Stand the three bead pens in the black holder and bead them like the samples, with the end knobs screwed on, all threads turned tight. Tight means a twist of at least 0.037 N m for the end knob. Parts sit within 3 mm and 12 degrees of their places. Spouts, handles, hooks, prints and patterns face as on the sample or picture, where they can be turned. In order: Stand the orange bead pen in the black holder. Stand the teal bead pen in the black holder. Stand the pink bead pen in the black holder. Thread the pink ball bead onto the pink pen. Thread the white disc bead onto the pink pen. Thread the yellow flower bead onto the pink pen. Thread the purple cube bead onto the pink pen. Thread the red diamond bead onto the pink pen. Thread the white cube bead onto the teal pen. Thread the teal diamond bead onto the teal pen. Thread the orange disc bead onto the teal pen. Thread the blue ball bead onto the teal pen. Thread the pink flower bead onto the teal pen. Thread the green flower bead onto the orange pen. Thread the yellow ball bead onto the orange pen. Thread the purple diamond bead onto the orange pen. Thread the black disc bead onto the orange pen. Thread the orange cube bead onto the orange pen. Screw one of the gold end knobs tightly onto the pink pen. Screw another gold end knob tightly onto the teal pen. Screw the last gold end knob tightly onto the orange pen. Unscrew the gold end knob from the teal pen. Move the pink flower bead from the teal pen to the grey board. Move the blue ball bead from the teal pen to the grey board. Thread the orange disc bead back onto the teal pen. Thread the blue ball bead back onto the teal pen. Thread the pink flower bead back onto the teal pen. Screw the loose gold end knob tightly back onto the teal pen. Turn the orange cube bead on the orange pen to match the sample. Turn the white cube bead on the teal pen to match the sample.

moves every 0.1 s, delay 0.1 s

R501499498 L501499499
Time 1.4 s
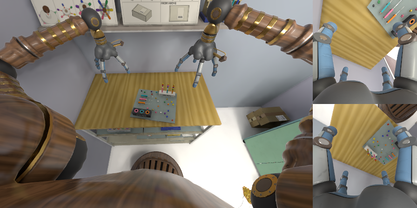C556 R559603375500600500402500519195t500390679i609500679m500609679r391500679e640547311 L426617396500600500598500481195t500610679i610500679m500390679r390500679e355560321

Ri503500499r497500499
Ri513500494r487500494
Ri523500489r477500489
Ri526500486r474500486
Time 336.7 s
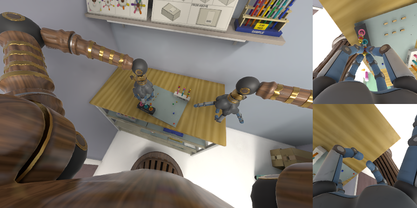C556 R602655329500600500460500408018t500481663i646500657m500519663r354500658e672554258 L480654359500600500482500598017t500519679i518500679m500482678r481500679e385540347

L499499499501453500500e500504501
L500500499501454500500
L500499499500454500500e499504501
L499499499500454500500
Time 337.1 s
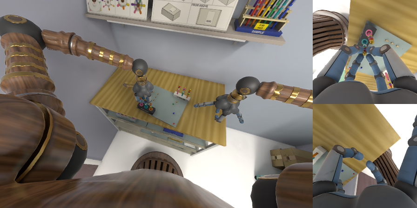C556 R602655329500600500461500408018t500481663i646500657m500519663r354500658e672554258 L480653359500600501422499562017t500519679i518500679m500482678r481500679e385542347

L499499499500454500500e500505501
L499500499500453500500
L499500499501453500500e499505501
L500499499501454499500
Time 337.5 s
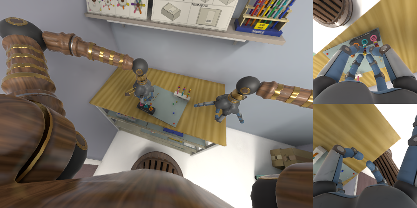C556 R602655329500600500461500408018t500481663i646500657m500519663r354500658e672554258 L480653359499600501400499494017t500519679i518500679m500482678r481500679e384544347

L500499499500454499500e501505501
L499499499500454500500
L499499499500454500500e500505501
L499500499500453500500
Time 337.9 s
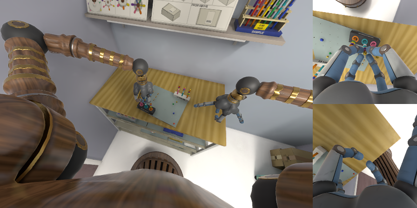C556 R602655329499600500460500408018t500481663i646500657m500519663r354500658e672554258 L480653359499600500429500430017t500519679i518500679m500482678r481500679e384546347

L499500499500453500500e500507501
L499499499500454500500
L499499499501454500500e498506500
L499500499501454499500e498505499
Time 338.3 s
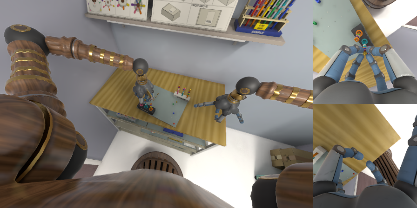C556 R602655329499600500460500408018t500481663i646500657m500519663r354500658e672554258 L480653359499600500493500400017t500519679i518500679m500482678r481500679e383549347

L500499499500454499500
L500499499500453500500e500507501
L499499499500453500500
L499500499501454500500e499506500
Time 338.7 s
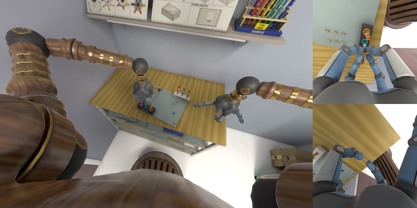C556 R602655329500600500461500408018t500481663i646500657m500519663r354500658e672554258 L480653359499600499561500421017t500519679i518500679m500482678r481500679e382551347

L499500499501454500500
L499499499500462500500e499505500
L499499499500473500500t500498500i498500500m500501500r502500500
L499499499500484500500t500495500i495500500m500504500r505500500
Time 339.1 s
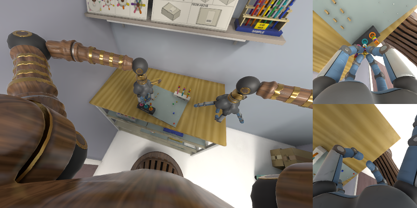C556 R602655329500600500461500408018t500481663i646500657m500519663r354500658e672554258 L480653359499600499594500467017t500518679i518500679m500482678r482500679e381553346

L499500499500493499500
L499500499500512500500t500495500i495500500m500504500r505500500
L500499499500534500500t500499500i498500499m500501500r501500499e503494502
L500499499500545500500t500497497i494501496m500504497r506500496
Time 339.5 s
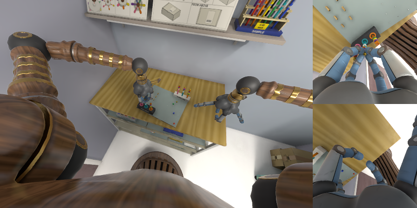C556 R602655329500600500460500408018t500481663i646500657m500519663r354500658e672554258 L480653359500600499587500450010t500514679i514499680m500485679r485500680e381552346

L499500499500547500500t500495496i490501494m500509495r510500494e504494502
L499500499500547500500i491501495r509499495
L499499499500546500500m500507497e504495502
L499500499500546500500
